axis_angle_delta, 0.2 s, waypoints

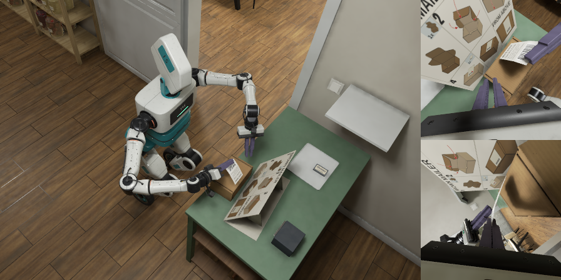R 527 -95 196, 22 95 -20, -67 0 -74, 0. L 571 20 171, 24 -25 -94, -71 -70 0, 13. Base. Camera 902 -1009 1666, -29 53 -80, 82 56 7

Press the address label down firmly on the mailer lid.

right position: 0.0 0.0 -2.0; gripper: 0.0
left position: 0.0 -0.1 0.0; rotation: -0.58 -0.38 -0.72 0.5
base: 0.0 0.0 0.0
